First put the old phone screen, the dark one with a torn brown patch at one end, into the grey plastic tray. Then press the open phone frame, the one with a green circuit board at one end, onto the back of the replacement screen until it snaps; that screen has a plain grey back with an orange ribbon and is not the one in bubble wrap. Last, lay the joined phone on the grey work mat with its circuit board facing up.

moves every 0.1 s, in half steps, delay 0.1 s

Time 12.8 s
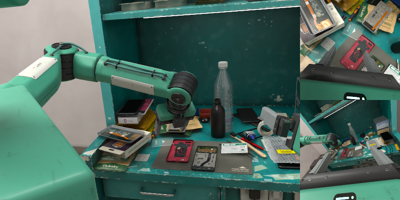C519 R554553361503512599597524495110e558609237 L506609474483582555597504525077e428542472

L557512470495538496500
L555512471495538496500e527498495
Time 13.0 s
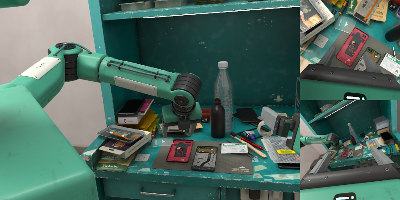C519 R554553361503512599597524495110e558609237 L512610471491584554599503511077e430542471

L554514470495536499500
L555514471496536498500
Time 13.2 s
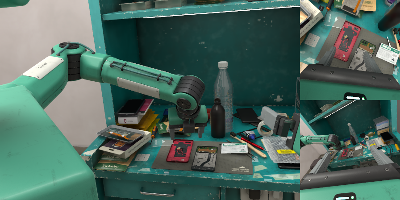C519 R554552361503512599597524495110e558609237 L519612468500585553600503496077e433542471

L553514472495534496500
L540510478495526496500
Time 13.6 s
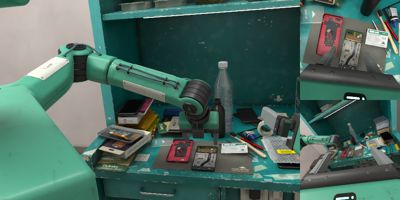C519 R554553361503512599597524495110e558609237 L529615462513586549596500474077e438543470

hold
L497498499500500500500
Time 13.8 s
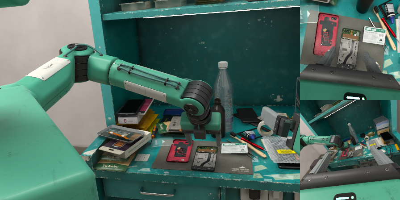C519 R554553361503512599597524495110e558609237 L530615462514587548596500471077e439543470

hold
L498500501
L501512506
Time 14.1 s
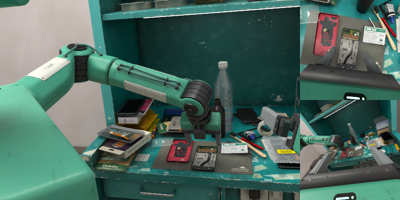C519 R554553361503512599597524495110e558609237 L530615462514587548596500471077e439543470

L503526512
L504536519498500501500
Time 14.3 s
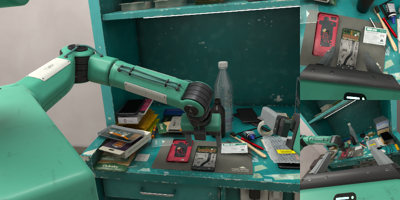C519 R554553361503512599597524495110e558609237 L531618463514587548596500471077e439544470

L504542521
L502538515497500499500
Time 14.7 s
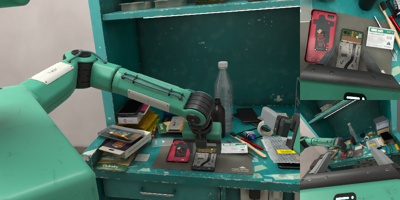C519 R554553361503512599597524495110e558609237 L532626467514588546596500471077e440548470

L500518500
L497512499
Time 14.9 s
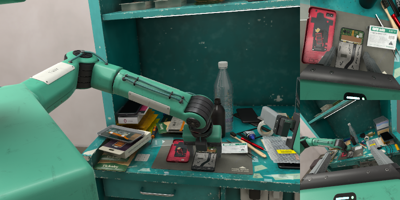C519 R554552361503512599597524495110e558608237 L532629467514588546596500471077e441548470

hold
hold
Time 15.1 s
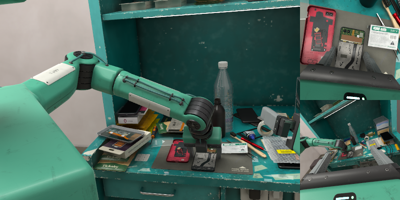C519 R554553361503512599597524495110e558609237 L532630467514587546596500471077e441549470

L499502498500500500475
hold
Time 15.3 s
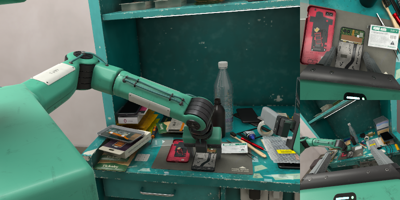C519 R554553361503512599597524495110e558609237 L532630467514587546596500471076e441549470

hold
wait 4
L498484501
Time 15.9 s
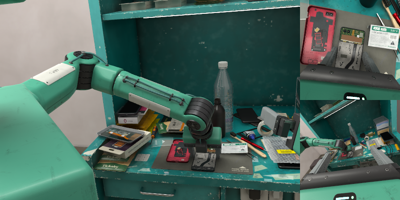C519 R554553361503512599597524495110e558609237 L532630467514587547596500471070e441549470

L495468508500500500500
L488456526502500499500
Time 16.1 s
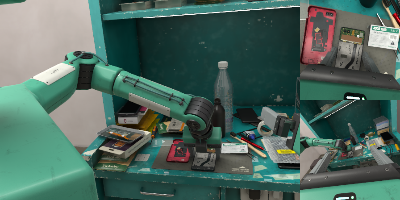C519 R554553361503512599597524495110e558609237 L532629467514587547596500471070e441549470

L481454549503498498500
L475464571504498500500
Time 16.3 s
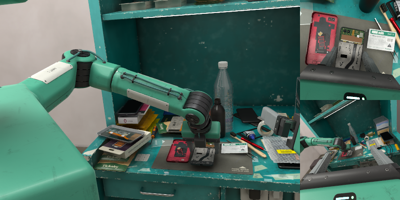C519 R554553361503512599597524495110e558609237 L531624470514587547596500471070e438547471

L469480584e461490505
L467490592502498499500
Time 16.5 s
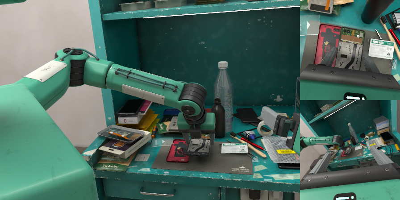C519 R554552361503512599597524495110e558609237 L528620477514587548596500472070e433546471

L465494596503498498500
L465496596504498500500
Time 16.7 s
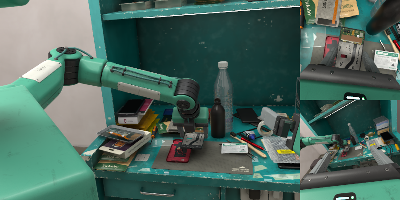C519 R554553361503512599597524495110e558609237 L526620485514586549596500472070e428545472

L466498595
L468498590503498498500
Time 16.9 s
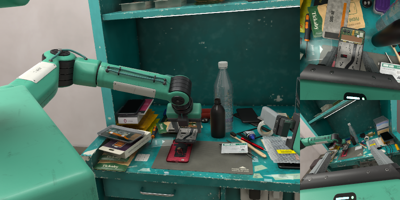C519 R554552361503512599597523495110e558609237 L521619499514586550596501473070e423547473

L470498579503498498500e484500500
L477498558
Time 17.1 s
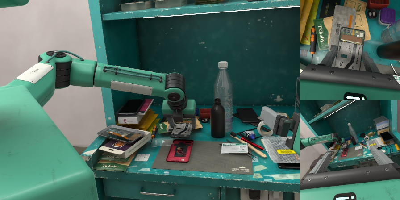C519 R554553361503512599597524495110e558609237 L518620509514585551596500474070e420548473

L487496536
L493496516
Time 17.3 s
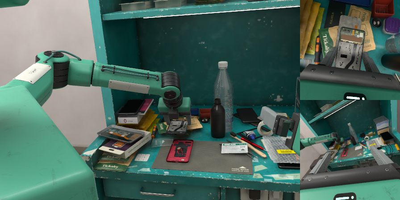C519 R554553361503512599597524495110e558609237 L515620516514585551597500474070e419547473

L498496504
hold
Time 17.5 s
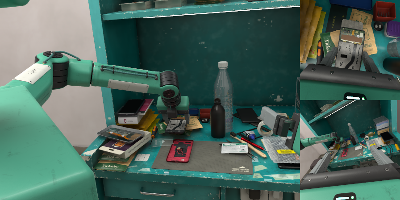C519 R554553361503512599597524495110e558609237 L514620519514585551597500474070e418548473

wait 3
L500496496
hold
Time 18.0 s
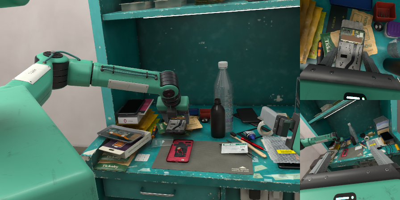C519 R554553361503512599597524495110e558609237 L514620519514585551597500474070e418548473

hold
hold
L503500512498498501500
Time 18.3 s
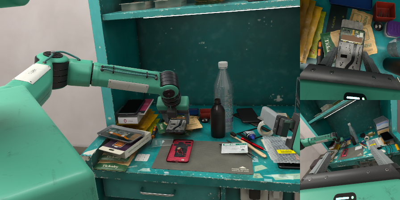C519 R554553361503512599597524495110e558609237 L514620519514585551597500474070e418548473

L504502526496498500500
L506502534496500500500
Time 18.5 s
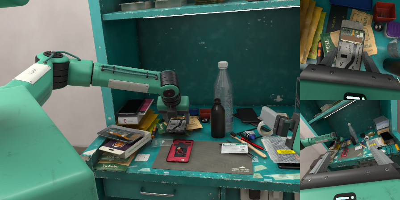C519 R554552361503512599597523495110e558609237 L515620520513585551597500475070e419548473

L505504535496500500500
L503506524497500502500
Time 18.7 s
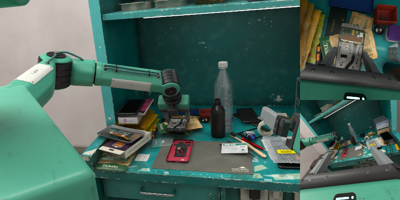C519 R554553361503512599597524495110e558609237 L516621524513586549597500475070e421548473

L501506513
L500508504500500500500
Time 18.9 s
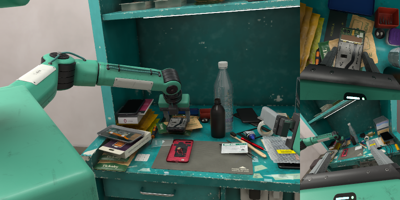C519 R554553361503512599597524495110e558609237 L516621527512587548597500475070e423549473

L497510499
L498510497
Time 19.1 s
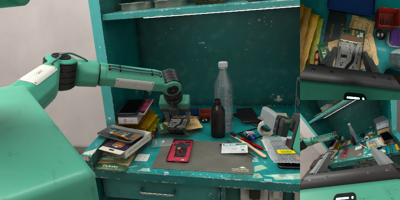C519 R554553361503512599597524495110e558609237 L516623528512587547597500475070e424549473

L499512498
L499516498
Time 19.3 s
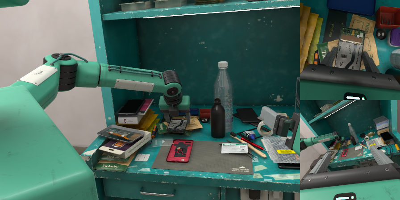C519 R554552361503512599597523495110e558609237 L516624528512587548597500475070e424550473

L499520498
hold
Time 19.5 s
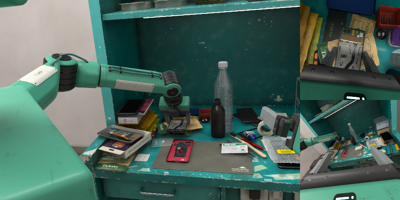C519 R553552360503512599597523495110e558609237 L516624528512587548597500475070e424550473

hold
hold
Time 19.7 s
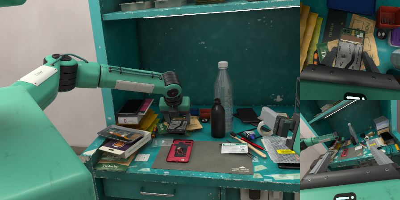C519 R553552360503512599597523495110e558609237 L516624528512587548597500475070e424550473

hold
hold
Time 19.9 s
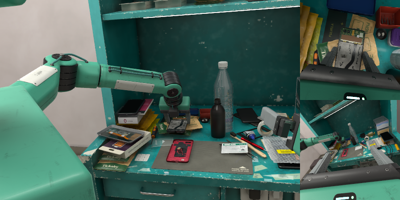C519 R554552360503512599597524495110e558609237 L516624528512587548597500475070e424550473

L497506499
L498490497
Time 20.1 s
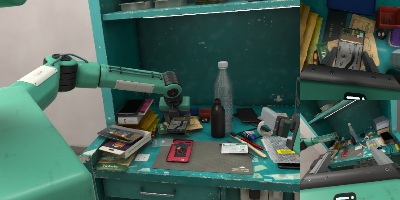C519 R554553360503512599597524495110e558609237 L516624528512587548597500475070e424550473

L499474494
L498462485
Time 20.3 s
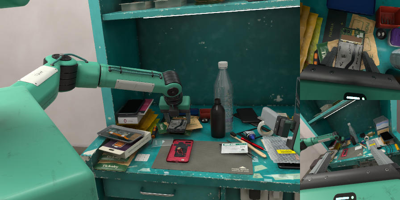C519 R554553361503512599597524495110e558609237 L516623528512587547597500475070e424550473

L497466464
L501480443e493488500
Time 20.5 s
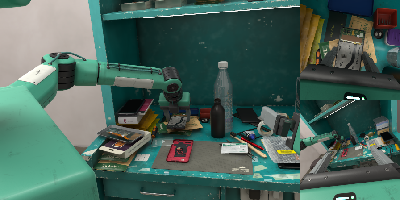C519 R554553361503512599597524495110e558609237 L516619526512587547597500475070e423549473

L503488431e497486499
L501490429
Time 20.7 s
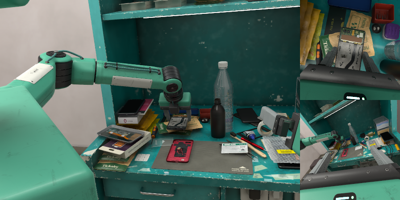C519 R553552361503512599597523495110e558609237 L517618519512587548597500475070e421547473

L501492443
L501494462
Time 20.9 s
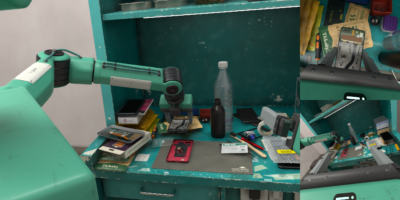C519 R554553361503512599597524495110e559609238 L517617511512587548597500475070e420546473

L500496481
L500498493
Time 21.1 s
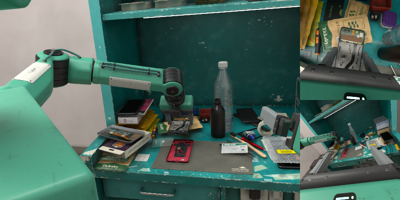C519 R554552361503512599597524495110e559609238 L517617508512587547597500475070e419546473

hold
hold
L505498481
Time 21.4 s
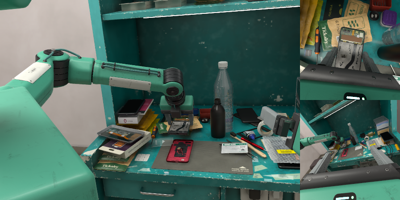C519 R554553361503512599597524495110e559609238 L517617508512587547597500475070e419546473

L512500462500502500500
L523500442
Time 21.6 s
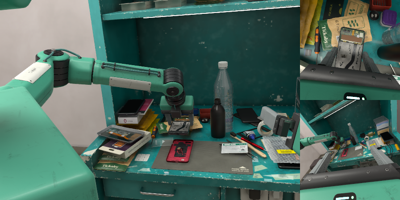C519 R554553361503512599597524495110e559609238 L517617507512587547597500475070e420546473

L532502425500502500500
L536504413500502500500e545494496
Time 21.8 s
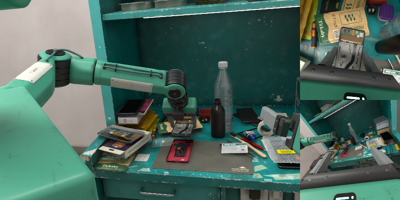C519 R554553361503512599597524495110e559609238 L520617501513587547597500474070e422546473

L538504409500502500500e552488494
L538502409500504500500
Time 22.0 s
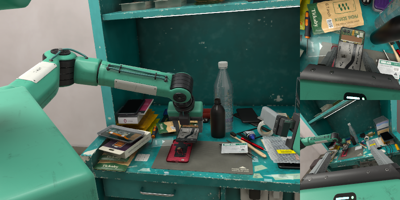C519 R554553361503512599597524495110e558609237 L524618491513587547596500473070e426546472

L536506413
L529516431
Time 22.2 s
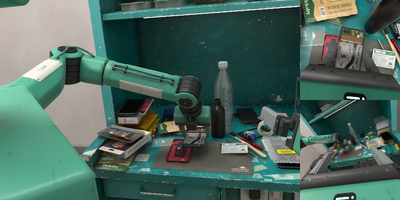C519 R554553361503512599597524495110e558609237 L527618484513587547596500472070e432544471

L519526454
L509532476
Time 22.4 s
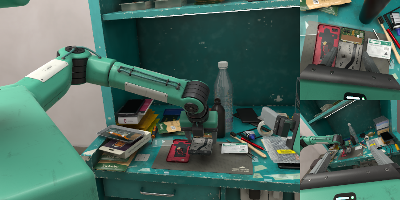C519 R554553361503512599597524495110e558609237 L531620473514587547596500472070e437545471

L502534492
L497528499
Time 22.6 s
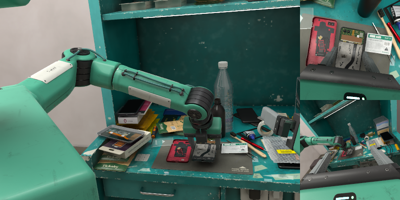C519 R554553361503512599597524495110e558609237 L533624470513587547596500472070e440547470

L497520499
L499508498
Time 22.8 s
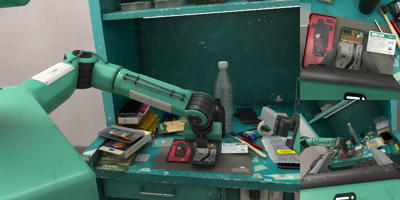C519 R554553361503512599597524495110e558609237 L533628470513587547596500472070e440549470

L499502498500502500500
hold
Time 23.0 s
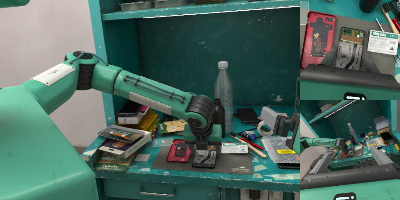C519 R554553361503512599597524495110e558609237 L533629470514587547596500472070e441549470

hold
L499500498500500500510
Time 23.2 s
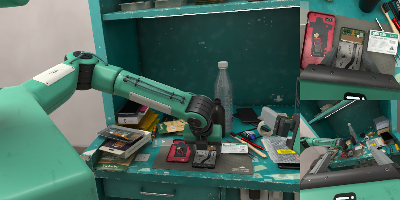C519 R554553361503512599597524495110e558609237 L533629470514587547596500471070e441549470

L499500498500500500506
hold
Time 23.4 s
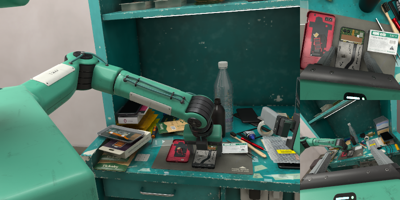C519 R554553361503512599597524495110e558609237 L533629470514587547596500471080e441549470

hold
L497490499
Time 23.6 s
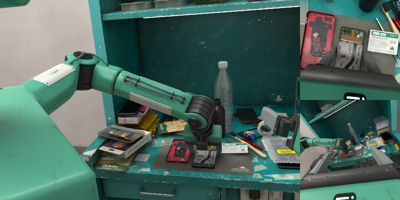C519 R554553361503512599597524495110e558609237 L533630470514587547596500471076e441549470

L499474498e502488499
L497460495e497480499
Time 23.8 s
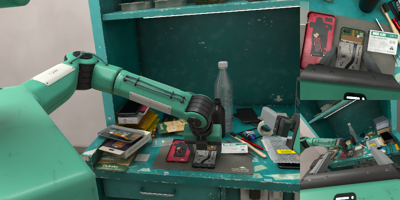C519 R554553361503512599597524495110e558609237 L533628470514587547596500471076e440549470

L494450487e493476500
L492444475502500499507
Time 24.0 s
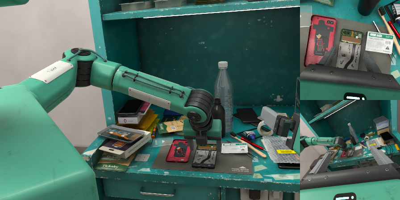C519 R554553361503512599597524495110e558609237 L532624470514587547596500471076e440547470

L487436459
L484434451503500498512
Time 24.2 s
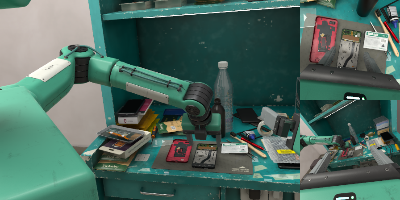C519 R554553361503512599597524495110e558609237 L531617466514587547596500471083e439544470

L484438451
L488450461503500501500
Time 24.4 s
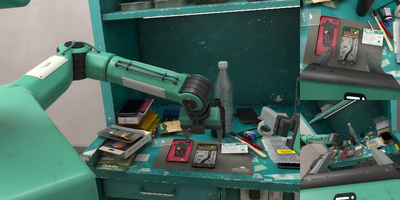C519 R554552361503512599597524495110e558609237 L530610461515586548596499471088e437541470

L492464472
L496478481
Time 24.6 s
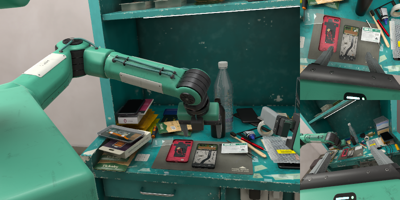C519 R554552361503512599597524495110e558609237 L529605457515586549596500471088e437539470

hold
hold
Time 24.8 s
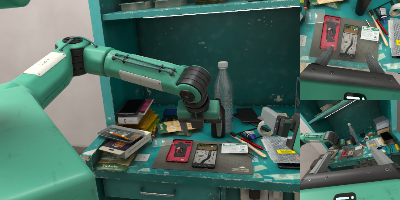C519 R554553361503512599597524495110e558609237 L528603455515586549596500471088e438538469

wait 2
L497498499
L498500501
L498500501
